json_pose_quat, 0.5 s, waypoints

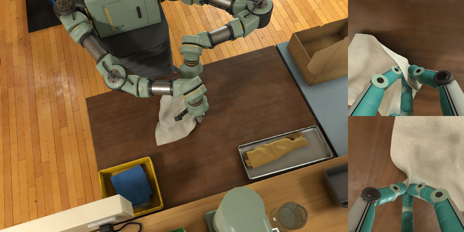R 525 174 864, -3 11 -99, -99 12 4, 2, tips 0 -9 146, 6 7 146, -7 7 146. L 376 185 869, 5 -6 -100, -58 81 -8, 0, tips 0 12 147, 5 -2 149, -5 -1 148. Base. Camera 1003 17 1953, -42 5 -91, 27 96 -7
{"right": {"position": [0.525, 0.174, 0.864], "rotation": [0.025, -0.663, 0.746, 0.051], "gripper": 0.002, "thumb": [0.000, -0.009, 0.146], "index": [0.006, 0.007, 0.146], "middle": [-0.007, 0.007, 0.146]}, "left": {"position": [0.376, 0.185, 0.869], "rotation": [0.015, -0.304, 0.952, -0.036], "gripper": 0.000, "thumb": [0.000, 0.012, 0.147], "index": [0.005, -0.002, 0.149], "middle": [-0.005, -0.001, 0.148]}, "base": [0.000, 0.000, 0.000]}

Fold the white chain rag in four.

{"right": {"position": [0.533, 0.130, 0.919], "rotation": [-0.024, -0.600, 0.797, 0.058], "gripper": 0.000, "thumb": [0.000, 0.004, 0.138], "index": [0.003, 0.001, 0.143], "middle": [-0.003, 0.001, 0.143]}, "left": {"position": [0.380, 0.176, 0.917], "rotation": [0.026, -0.303, 0.952, -0.028], "gripper": 0.034, "thumb": [0.000, -0.011, 0.133], "index": [-0.028, 0.016, 0.120], "middle": [0.028, 0.016, 0.121]}}
